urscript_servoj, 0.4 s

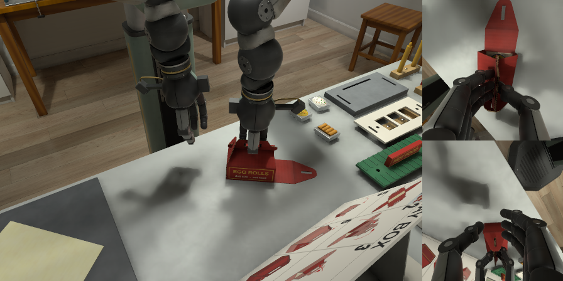R joints 107 42 -114 131 -67 -3 33, 418 -155 114, 9 10 -99, -80 60 -1, 30, tips 0 -25 145, 23 22 147, 0 23 147, -23 23 146. L joints 101 -5 -116 78 -71 21 -45, 498 -43 80, -10 8 -99, 79 -61 -13, 0, tips 0 12 143, 23 -4 146, 0 -3 146, -23 -3 146. Torso joints 704. Base. Camera 921 -387 577, -65 36 -67, 51 86 -2
servoj([1.8669, 0.7406, -1.9902, 2.2804, -1.1615, -0.0602, 0.5732]) # right
rq_move(194) # right
set_thumb([0.000, -0.025, 0.145]) # right
set_index([0.023, 0.022, 0.147]) # right
set_middle([0.000, 0.023, 0.147]) # right
set_ring([-0.023, 0.023, 0.146]) # right
servoj([1.7618, -0.0874, -2.0261, 1.3679, -1.2385, 0.3664, -0.7856]) # left
rq_move(255) # left
set_thumb([0.000, 0.012, 0.143]) # left
set_index([0.023, -0.004, 0.146]) # left
set_middle([0.000, -0.003, 0.146]) # left
set_ring([-0.023, -0.003, 0.146]) # left
set_torso([0.704])
set_base([0.000, 0.000, 0.0000])

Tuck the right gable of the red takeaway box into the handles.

servoj([1.8668, 0.7390, -1.9901, 2.2778, -1.1615, -0.0583, 0.5724]) # right
rq_move(192) # right
set_index([0.023, 0.023, 0.147]) # right
set_middle([0.000, 0.024, 0.147]) # right
servoj([1.7572, -0.0934, -2.0309, 1.3617, -1.2389, 0.3691, -0.7886]) # left
rq_move(248) # left
set_thumb([0.000, 0.016, 0.143]) # left
set_index([0.023, -0.007, 0.146]) # left
set_middle([0.000, -0.007, 0.146]) # left
set_ring([-0.023, -0.007, 0.146]) # left
set_base([0.000, 0.000, 0.0001])
